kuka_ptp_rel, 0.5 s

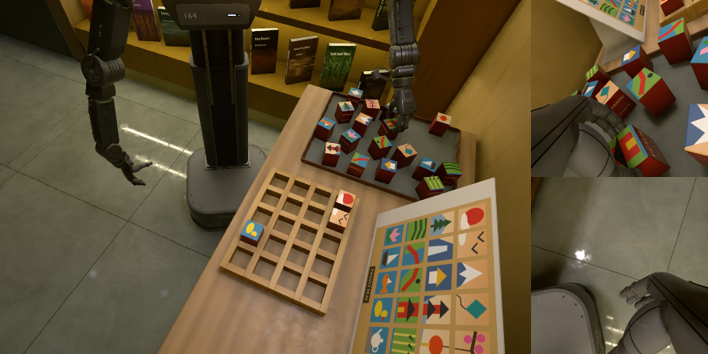R joints 5 32 -56 28 106 -34 10, 179 -331 549, -40 68 -61, 43 -45 -78, 81, tips 13 -10 103, 18 89 104, 3 90 105, -11 90 102, -24 88 86. L joints 85 109 -122 106 67 -18 18, 324 542 917, 0 0 -100, -99 -13 0, 42, tips 12 -11 105, 20 -65 106, 5 -65 106, -8 -34 55, -18 -33 50. Torso joints 816. Base. Camera 992 21 1608, -58 10 -81, 12 99 4

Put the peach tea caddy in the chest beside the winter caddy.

R: PTP_REL {A1 0.03, A2 -0.09, A3 0.08, A4 -0.20, A5 0.07, A6 -0.05, A7 -0.20}
L: PTP_REL {A1 -0.54, A2 6.12, A3 12.11, A4 6.26, A5 8.47, A6 -11.40, A7 -7.74}
L: GRIP(24.5)
L: SET_thumb({thumb_x 1.3, thumb_y -21.1, thumb_z -3.2})
L: SET_index({index_x -1.5, index_y 11.2, index_z -1.4})
L: SET_middle({middle_x -0.9, middle_y 10.4, middle_z -2.4})
L: SET_ring({ring_x 0.0, ring_y 0.3, ring_z -3.2})
L: SET_little({little_x 0.8, little_y -1.0, little_z -3.6})
